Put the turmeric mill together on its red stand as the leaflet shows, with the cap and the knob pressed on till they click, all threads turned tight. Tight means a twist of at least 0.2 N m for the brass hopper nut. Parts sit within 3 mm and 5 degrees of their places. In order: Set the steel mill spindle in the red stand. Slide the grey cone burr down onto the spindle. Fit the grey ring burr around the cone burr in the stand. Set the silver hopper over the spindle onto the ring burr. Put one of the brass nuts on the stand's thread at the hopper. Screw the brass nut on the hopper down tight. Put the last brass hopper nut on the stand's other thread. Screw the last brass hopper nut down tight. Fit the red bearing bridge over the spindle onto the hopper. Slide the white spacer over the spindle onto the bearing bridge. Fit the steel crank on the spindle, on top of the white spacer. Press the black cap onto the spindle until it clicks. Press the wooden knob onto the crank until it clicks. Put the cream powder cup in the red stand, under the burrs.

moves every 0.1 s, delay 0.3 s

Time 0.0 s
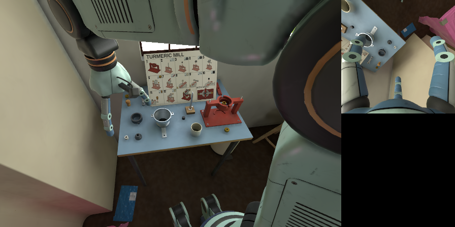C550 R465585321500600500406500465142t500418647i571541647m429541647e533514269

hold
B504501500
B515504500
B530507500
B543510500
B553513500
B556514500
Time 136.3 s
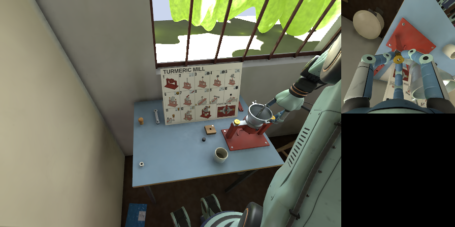C550 R618636354490599498402490481017t500484645i516507645m487510645e576530298

R500499500499507500500
R500499500499506500500
R500499500499506500500i464487474m528476474
R500499499499506500500
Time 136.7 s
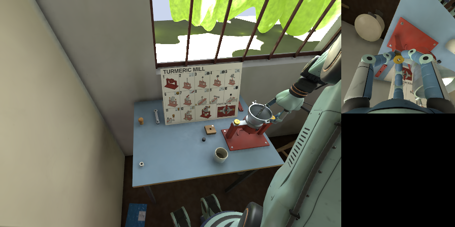C550 R618636354490599498401490490017t500484645i516507645m487510645e575530298

hold
hold
R500499500500501500500
Ri464488474m528476474
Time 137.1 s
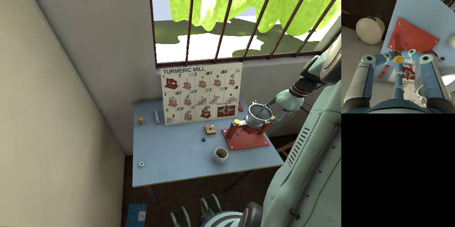C550 R618636353490599498401490497017t500484645i516507645m486510645e575530298

R500499500500502500500
R500499500500503500500
R500499500499505500500
R500499500499505500500
R500499500500505500500
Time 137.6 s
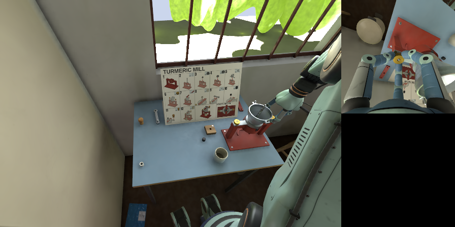C550 R618636354490599498401490499017t500484645i515508645m486510645e575529298

R500499500500505500500
R500499500499504501500
Rt501524485m528475474
hold
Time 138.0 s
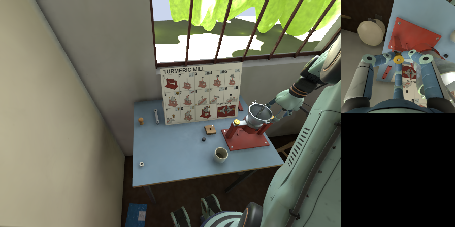C550 R618636354490600499401490506017t500484645i515508645m486510645e575529298

R500499500500501500500
Rt501525485i464487473
R500499500500502500500
R500499500500505500500
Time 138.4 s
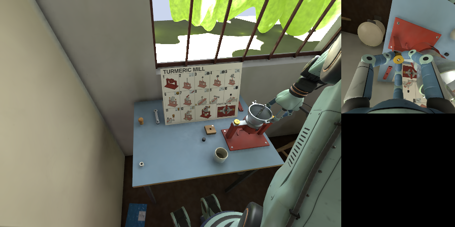C550 R618636354489599498401490508017t500484645i515509645m486509645e576530298

R500499500499505500500
hold
R500499500500501500500
hold
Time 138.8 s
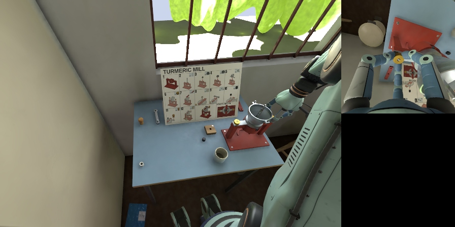C550 R618636354489599498401490512017t500484645i515509645m486509645e576530298

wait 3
R500498500
hold
hold
R500498500500503500500
R500498500499505500500
R500498500499504500500
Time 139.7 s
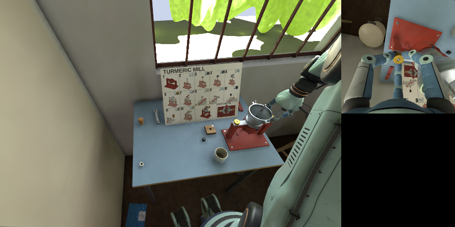C550 R618636353490599498401490512017t500484645i515509645m486508645e575529298

hold
hold
hold
hold
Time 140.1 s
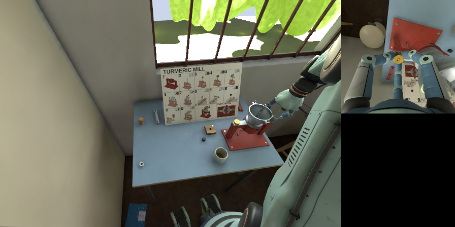C550 R618636353490599498402490516017t500484645i515509645m486508645e575530298

Rt501524485
R500497500
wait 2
Rt501519489i473487481m523481481
Rt500507497i489496495m509493495
Rt500499500i501500500m499500500
Rt500497500i502502500m497501500
Rt500496500i503503500m496502500
hold
Rt500498500
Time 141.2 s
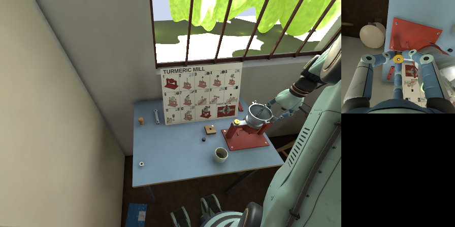C550 R618635354490599498402490517022t500481646i517510646m484510646e575529298

Rt500497500i502501500m498501500
Rt500497501i502501501m498501501
Rt500497501i502501501m498501501
Rm498501501
Ri501500500
Ri501500500
